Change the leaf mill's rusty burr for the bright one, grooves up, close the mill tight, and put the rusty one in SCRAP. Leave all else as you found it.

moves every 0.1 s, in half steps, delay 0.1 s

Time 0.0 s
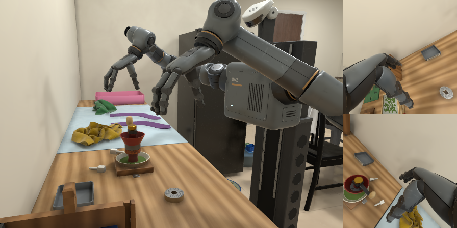C513 R453531499499600500413499450096t517487622i529606624m506607625r482607621e501512592 L506529391500600499587501549096t517513622i529394623m506393625r482393621e601530381

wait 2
Lr501511502
Lr504542495
Lr505563468
Lr504551450
Lr501524457
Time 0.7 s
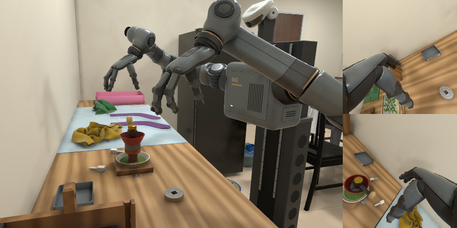C513 R453531499499600500413499450096t517487622i529606624m506607625r482607621e501512592 L506529391500600499587500549096t517513622i529394623m506393625r486437614e601530381

hold
Lr500501493
Lr500499495
Lr500499496
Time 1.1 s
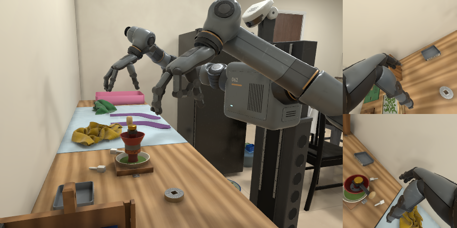C513 R453531499499600500413499450096t517487622i529606624m506607625r482607621e501512592 L506529391500600499587501549096t517513622i529394623m506393625r487461571e601530381

Rr501490501
Rr504458495
Rr505437468
Rr504449448
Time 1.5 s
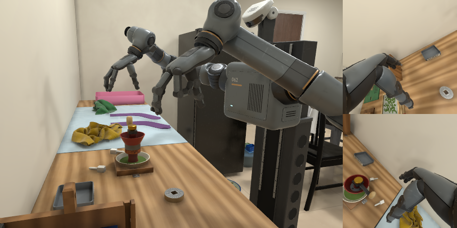C513 R453531499499600500413499450096t517487622i529606624m506607625r484591622e501512592 L506529391500600499587500549096t517513622i529394623m506393625r487460567e601530381

Rr501477454
hold
Rr500500492
hold
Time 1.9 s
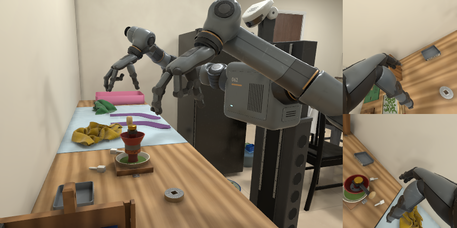C513 R453531499499600500413499450096t517487622i529606624m506607625r487540569e501512592 L506529391500600499587501549096t517513622i529394623m506393625r487460567e601530381

Rr500500499 B505500500
B518500500
B533500500
B541500500
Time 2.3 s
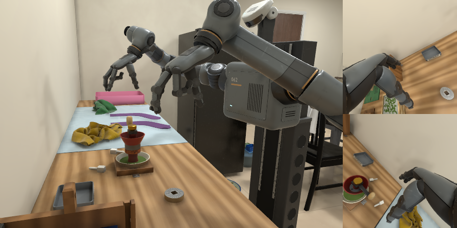C513 R452530499499600500413498450096t517487622i529606624m506607625r487540567e498512591 L504528391499600499587501549096t517513622i529394623m506393625r487460567e598530380

B537500500
B523500500
hold
hold
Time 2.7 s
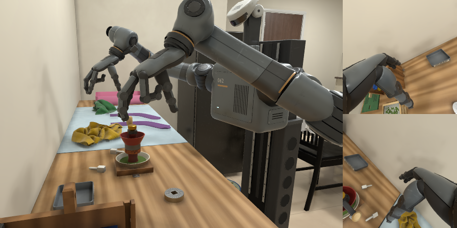C513 R435532489500600500413500450096t517487622i529606623m506607625r487540567e485512583 L488530381501600500587499549096t517513622i529394623m506393625r487460567e585530372

hold
hold
hold
hold
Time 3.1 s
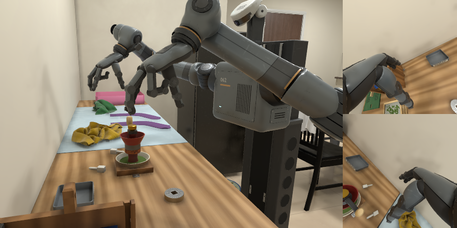C513 R440530492498600499413498450096t517487622i529606623m506607625r487540567e486512584 L492527384499600499587501549096t517513622i529394623m506393625r487460567e586530373

hold
hold
hold
hold
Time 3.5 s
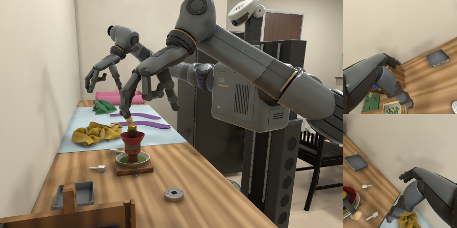C513 R437531491499600500413499450096t517487622i529606623m506607625r487540567e485512583 L490529383500600499587500549096t517513622i529394623m506393625r487460567e585530373

R496502516500506500500 L492504512500514500500t500495502i499505501m500506500
R499502538500512500500 L490504530500530500500t500489502i499511501m500511500
R505498564500518500500 L487502554500546500500t500489502i499511501m500512500
R507496582500524500500 L483502568500560500500t500490500i499512500m500512500
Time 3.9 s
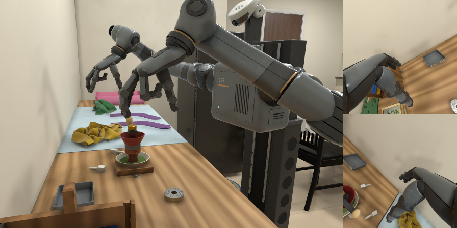C513 R437531494499600500411499454096t517487622i529606623m506607625r487540567e488510586 L489529386500600499592500540092t517508623i528400625m506399625r487460567e585531373

R504498594500528498500 L479504576500570502500t500490500i499511500m500512500
R502500598500530498500 L477506578502572502500t500490500i499511500m500512500
R502498598500530500500 L475506580502574500500t500489500i499510500m500512500
R504498598500530500500 L477506580500574500500t500490500i500504500m500505500
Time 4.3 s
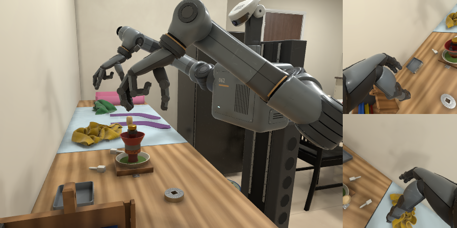C513 R438531514500600500404500472096t517487622i529606623m506607625r487540567e506498597 L485530401500600499600500492063t517495624i527415625m506414625r487460567e579534374

R504498596500528500500e592442504 L477506580500574502500t500501500m500501500
R503498586500526500500 L477508582502574502500t500489499i499507499m500507499r500500499
R501500566500520500500 L475508582502576500500t500500499i500502500m500502500
R501502546502514498500 L475508580500574500500t500497500i500501500
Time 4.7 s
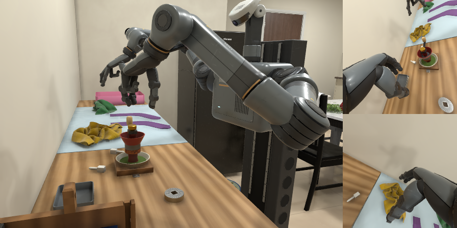C513 R439531533499600500400499493096t517487622i529606623m506607625r487540567e526484599 L480532419499600500580500441050t517487624i526421625m506421625r487460567e567536379

R500500524502508498500 L475506580500574500500
L477506580500574500500r500500501
L477508582500574502500
L477508582502574502500
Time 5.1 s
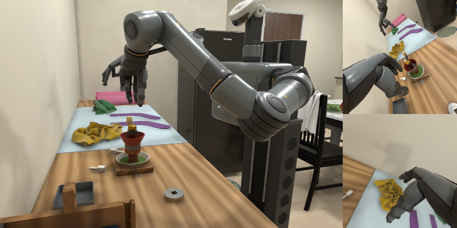C513 R439531539500600500400500500096t517487622i529606623m506607625r487540567e530483599 L475533436500600500537499407046t517485624i526422625m506422625r487460566e550534389

L479506582502574500500e433452565
L479508582500574500500e443428563
Re500500500 L479508580500574502500e447420573
L481508574500572502500e451422587
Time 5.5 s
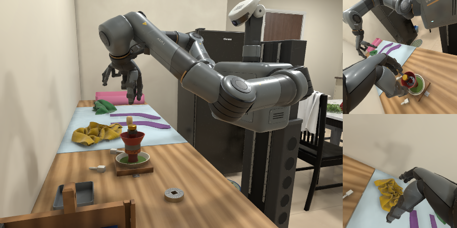C513 R439531539500600500400500500096t517487622i529606623m506607625r487540567e530483599 L470535453501600500482500402046t517485624i526422625m506422625r487460567e536524402

L483512558500560502500e465440583
L487518542502546502500e475464570
L492530526502524502500
R502498498 L496540516
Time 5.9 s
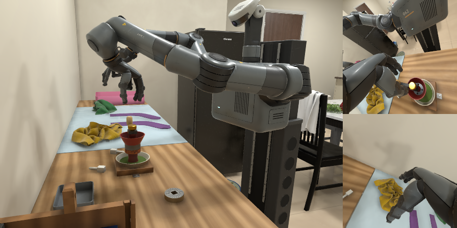C513 R439531540500600500400500500096t517487622i529606623m506607625r487540567e530483599 L466537466501600500441500419046t517485624i526422625m506422625r487460567e528512420

L498544506500500500500
L500538502
L500524500
hold
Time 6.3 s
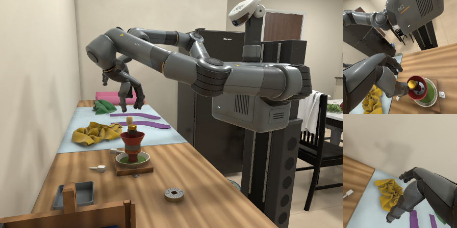C513 R439531539500600500400500500096t517487622i529606623m506607625r487540567e530483599 L465546468500600500438500421046t517485624i526422625m506422625r487460567e527516421

hold
hold
hold
L500514498t500498500i500502500m500502500
L500530496t500492499i500504500m500504499r500500499
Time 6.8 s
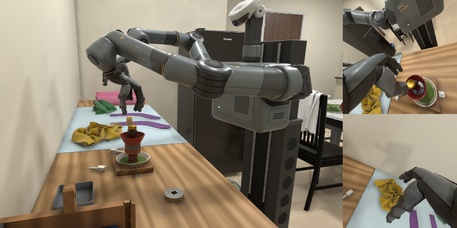C513 R439531539500600500400500500096t517487622i529606623m506607625r487540567e530483599 L465547468500600500438500421046t517485624i526422625m506422625r487460567e527516421

L502544494t500498500i500502500m500502500
L502546492t500492498i500504499m500504499
L500542494t500501500i500501500m500501500
L500532496t500493499i500504500m500503500e502508494
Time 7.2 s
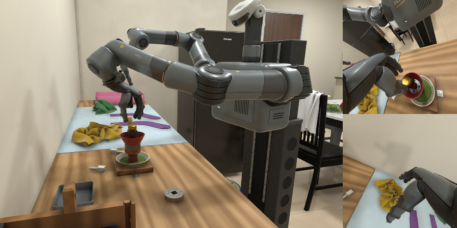C513 R439531539500600500400500500096t517487622i529606623m506607625r487540567e530483599 L465555467500600500438500421038t517479623i526425624m506425624r487460566e527521419

L502526500t500503501i500500501m500500501r500500501
L500520500
L500514500
hold
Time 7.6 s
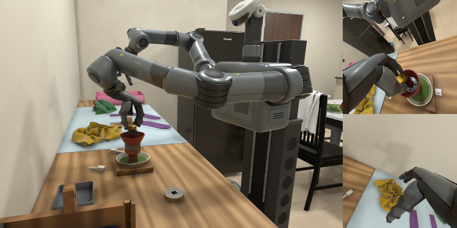C513 R439531539500600500400500500096t517487622i529606623m506607625r487540567e530483599 L465561466500600500438500421035t517479624i526427625m506427625r487460567e528523418

hold
Lt500496500i500505500m500503500
Lt500491500i499510500m500509500
Lt500487500i499513500m500513500
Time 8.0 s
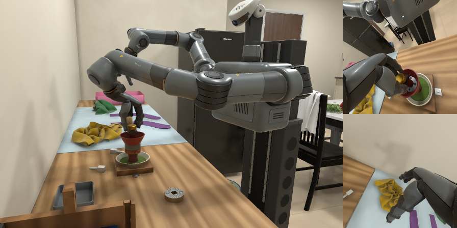C513 R439531539500600500400500500096t517487622i529606623m506607625r487540567e530483599 L465562466500600500438500421033t517478624i526429625m506428625r487460567e528524418

Lt500494500i500503499m500506500
Lt501491497i499507497m500503497r500500498
Lt503471488i499516494m500511493r500500497
Lt506456475i498526489m500521488
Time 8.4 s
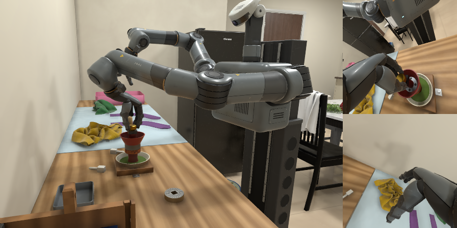C513 R439531540500600500400500500096t517487622i529606623m506607625r487540567e530483599 L466562467500600500438500421022t517471624i525433625m506433625r487460566e528524418

Lt507456474i498527488m500522488r500500497
Lt507455473i497531487m500525487r500500497
Lm500525488r500500497
Lr500500497
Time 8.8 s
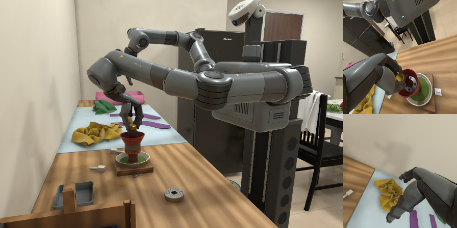C513 R439531539500600500400500500096t517487622i529606623m506607625r487540567e530483599 L466562466501600500438500421019t516469622i525433625m506434624r487460562e528524418

Lr500500497
hold
L500498500500498502500t508455473r500499498
L500498500500486502500
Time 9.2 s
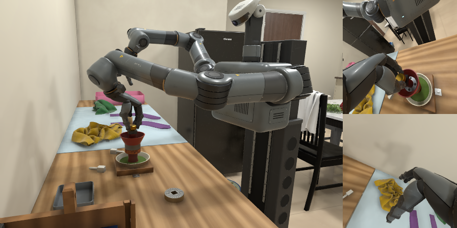C513 R439531539500600500400500500096t517487622i529606623m506607625r487540567e530483599 L466562466500600500438500421019t516469623i525433625m506434624r487460559e528524418

L502498500500474500500
L500496502500462500500r500499499
L498496502500454500500
L498496502500448500500t513454473i498528488r500499499
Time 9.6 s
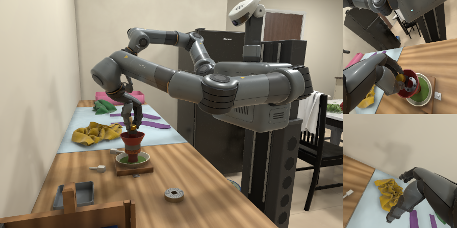C513 R439531539500600500400500500096t517487622i529606623m506607625r487540567e530483599 L466562466500600500456500410018t512469622i525435625m506434624r487458558e530526412

L496496502500442500500e533502447
L494496502500434500500
L494496500498424500500t513456475i498527489m500523489r500499499
L494494500498410500500t509461480i498524491m500519491
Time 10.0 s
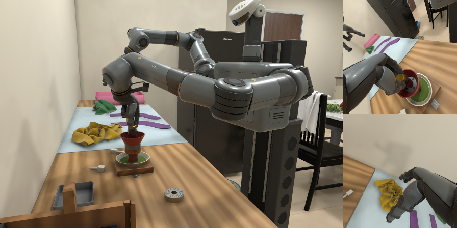C513 R439531539500600500400500500096t517487622i529606623m506607625r487540567e530482599 L466563467501600500499500400019t516470623i525434625m506435624r487458557e537527401

L494496500500398502500t506467485i498521493m500515493
L496496500500394502500t503473489i499517494m500511495
L496496500500398502500t501480493i499513496m500506497
Re500502500 L494496500500398500500t501483495i499512497m500505498e510490490
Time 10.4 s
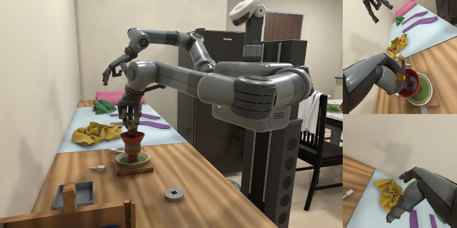C513 R440531539500600500400500500096t517487622i529606623m506607625r487540567e530482599 L466563467501600499566499425019t520471623i525434625m506436624r486457556e547524391

L494496500500398500500t501481494i499512496
L494496502500394502500t502472490i499516495m500509496
L494496500500390502500t502467486i499518494m500511495
L494496500500386500500t504461482i498520493m500514494
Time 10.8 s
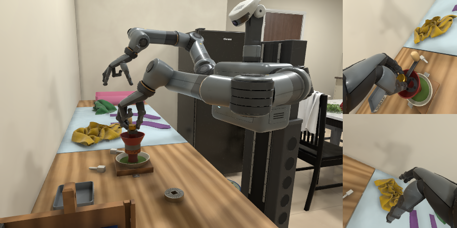C513 R440531539500600500400500500096t517487622i529606623m506607625r487540567e530483599 L466563468501600500600499491020t518473624i525436625m506437624r486457556e546523391

L494496500498384500500t505460481i498520492e439488573
L494496500496386498500e439476583
L494498502498386498500t505463483i499518493m500513494e446436591
L494498502498386498500t505466486i499516494m500512495e456402599
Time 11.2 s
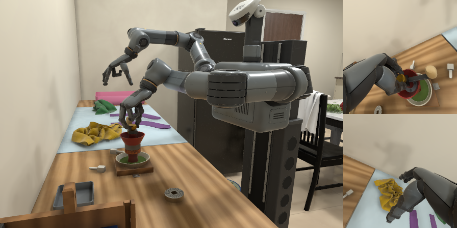C513 R440531539500600500400500500096t517487622i529606623m506607625r487540567e530483599 L466562467501600501574499568019t516472623i525436624m506437624r486457556e535521405

L496498502496386498500t506468487i499514495m500511495e470392610
L496498502498394498500t507471489i499513496m500510496e482406610
L498498500498414498500t507472490m500510496e492434594
L498498500500442498500e497460566
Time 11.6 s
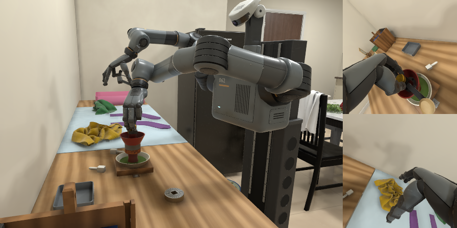C513 R439531539500600500400500500096t517487622i529606623m506607625r487540567e530483599 L465562467500600500503500600020t515472623i525435625m506435624r486457556e528501426

L498498502500474500500t507472489
Li499515495
Lt507471489i499516495m500512495
L496498500500500498500t507469487i499518494m500514494
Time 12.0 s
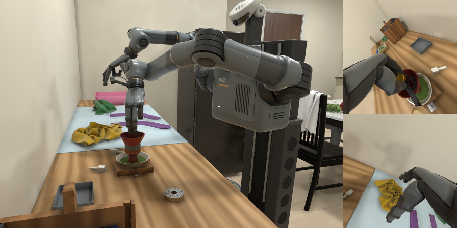C513 R440531539500600500400500500096t517487622i529606623m506607625r487540567e530483599 L465562467499600500485500599020t516471623i525435625m506435624r486457556e527496434

Lt507468486
hold
Lt504481494i499510497m500508497
L498498500502504500500t500498500i500501500m500501500e504488502
L500498500502518500500t500501500i500499500m500499500e512470498
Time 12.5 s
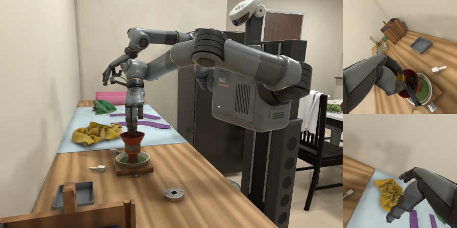C513 R440531539500600500400500500096t517487622i529606623m506607625r487540567e530483599 L465562467500600499485501599020t516471623i525435625m506435624r486457556e527496434

L498498500500538500500t500501500i500499500m500499500
L498500500500566500500t500501500i500498500m500498500e519470464
L498500500500594500500t500502500i500498500m500498500
L502498498500610500500t500506500i501494500m500495500r500501503
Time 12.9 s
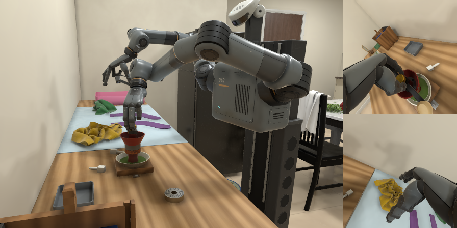C513 R439531540500600500400500500096t517487622i529606623m506607625r487540567e530483599 L465562467499600500513500599025t516474623i525433625m506432625r486457556e530490431

L502498498500616500500t500506500i500496500m500495500r500501505
L502498498500618500500m500497500r500501505
L500500498500618500500t501501500i500500499m500501500r500501505
L500500496500616500500m500501500r500501505e553518411
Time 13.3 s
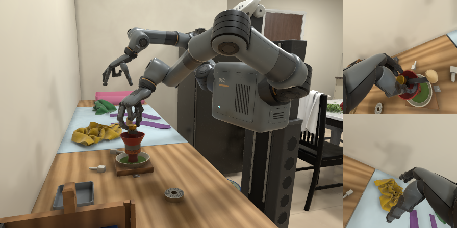C513 R439531539500600500400500500096t517487622i529606623m506607625r487540567e530483599 L465562467500600500582500557036t516480623i526428625m506427625r487458560e539487412

L500500496502614500500t500499500r500501504
L502500496502606502500t500499500r500501503e541516447
L500500498502592502500
L498500498502580500500
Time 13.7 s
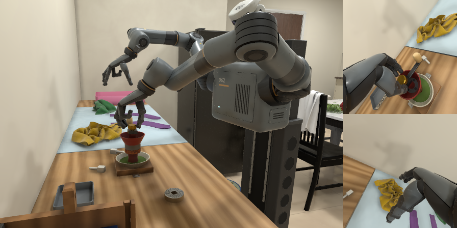C513 R439531539500600500400500500096t517487622i529606623m506607625r487540567e530483599 L466562467500600499597499477034t517479623i526428624m506428625r487459566e549491397

L498500500502576500500
L498500498500576500500e488564482
L500500498500576500500e478602482
L502502496500578500500e466620497
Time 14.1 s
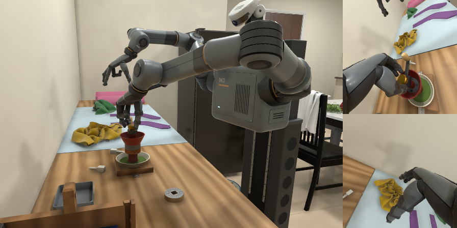C513 R439531540500600500400500500096t517487622i529606623m506607625r487540567e530483599 L466562467500600500569500427034t517479623i526428624m506428625r487460566e549498393

L502502496500592500500
L500502498500606500500
L500500502500614500500
L502502502500614500500t500497500i500499500m500503500
